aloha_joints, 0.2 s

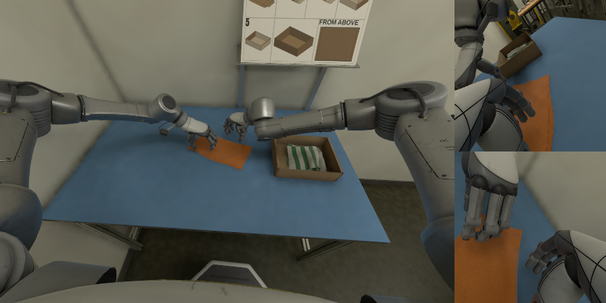R joints 81 37 -100 95 46 -30 57, 687 24 862, 4 3 -100, 68 73 5, 56, tips 13 15 134, 24 87 136, 7 87 135, -11 87 131. L joints 73 58 -99 84 -39 36 100, 611 156 857, 1 -5 -100, -9 99 -5, 56, tips 13 -15 134, 25 -87 135, 6 -87 135, -11 -87 131. Torso joints 718. Base. Head 5 50. Camera 134 8 1412, 64 6 -77, 9 -100 0
[1.271, 1.014, -1.727, 1.473, -0.681, 0.632, 1.752, 0.54, 0.013, -0.015, 0.134, 0.025, -0.087, 0.135, 0.006, -0.087, 0.135, -0.011, -0.087, 0.131, 1.408, 0.650, -1.746, 1.663, 0.801, -0.530, 0.987, 0.54, 0.013, 0.015, 0.134, 0.024, 0.087, 0.136, 0.007, 0.087, 0.135, -0.011, 0.087, 0.131, 0.718, 0.000, 0.000, 0.000, 0.086, 0.871]

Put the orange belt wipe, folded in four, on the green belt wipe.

[1.269, 0.976, -1.718, 1.448, -0.689, 0.715, 1.665, 0.54, 0.012, -0.014, 0.134, 0.025, -0.087, 0.135, 0.006, -0.088, 0.135, -0.011, -0.087, 0.132, 1.496, 0.603, -1.851, 1.597, 1.005, -0.368, 0.780, 0.54, 0.013, 0.015, 0.134, 0.025, 0.088, 0.135, 0.007, 0.087, 0.135, -0.011, 0.087, 0.131, 0.719, 0.000, 0.000, 0.000, 0.087, 0.871]
